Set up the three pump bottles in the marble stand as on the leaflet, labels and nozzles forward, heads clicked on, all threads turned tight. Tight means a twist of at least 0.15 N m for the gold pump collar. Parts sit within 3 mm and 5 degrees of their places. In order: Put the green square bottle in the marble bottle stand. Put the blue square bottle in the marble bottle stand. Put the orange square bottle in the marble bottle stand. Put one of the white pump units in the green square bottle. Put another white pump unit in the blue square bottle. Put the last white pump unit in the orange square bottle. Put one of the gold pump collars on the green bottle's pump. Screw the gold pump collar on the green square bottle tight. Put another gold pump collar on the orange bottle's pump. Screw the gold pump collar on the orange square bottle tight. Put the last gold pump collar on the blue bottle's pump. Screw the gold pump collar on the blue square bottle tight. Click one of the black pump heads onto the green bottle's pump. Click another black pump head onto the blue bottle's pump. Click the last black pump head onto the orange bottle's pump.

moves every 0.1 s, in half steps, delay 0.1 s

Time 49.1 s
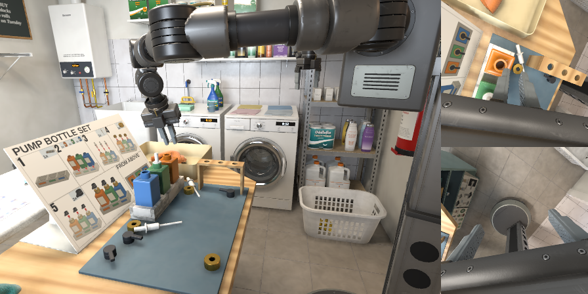C519 R603538555501600500587500550110e655449580 L463571461515596525599486495018e482493391

L535510551448454527500e539448669
L535524549446452525500e564470691
L534546545453456522500e583502689
L526574534464466515500e585546657
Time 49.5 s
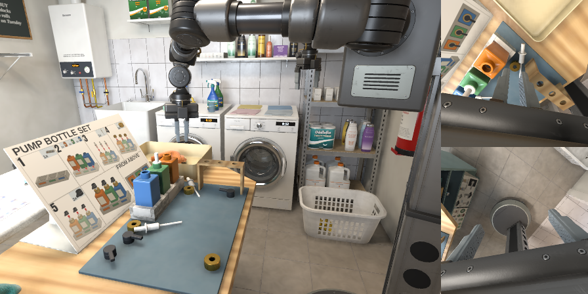C519 R603538554501600500586499550110e655449580 L470574471495599490596507528018e490483424

L515596520477478509500e575582612
L507610507490488503500
L502606500
L501588496500500500500
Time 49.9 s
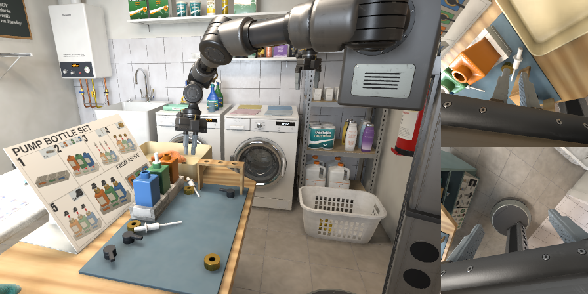C519 R603539555500600500587500550110e654449580 L474591476491595471589521542018e505496448

L500558500
L500528500
hold
hold
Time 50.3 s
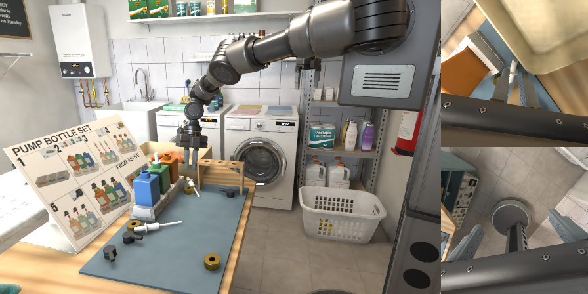C519 R603538555500600500586500550110e654449580 L474603476491595471588521542018e511508452

L500500498
L500502498
L497516494
L496536487
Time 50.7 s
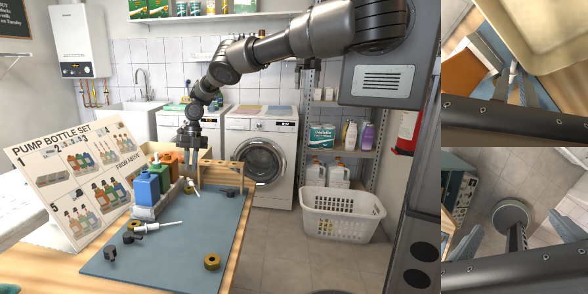C519 R603538555500600500587500550110e655449580 L474604475491595471589521542018e510508451

L494548483
L494550483
L493532489
hold
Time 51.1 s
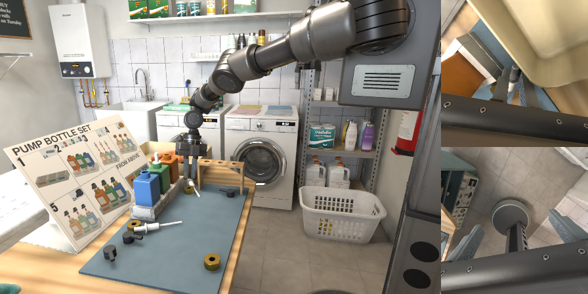C519 R603539555500600500587500550110e655449580 L473612473491595471589521542018e513515451

hold
L502500500500500500483
L500500500
hold
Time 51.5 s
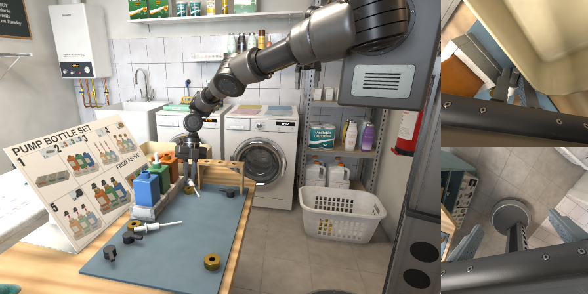C519 R603538555500600500587500550110e654449580 L473613472491595471589521542018e514517451

hold
hold
hold
hold
L500476500
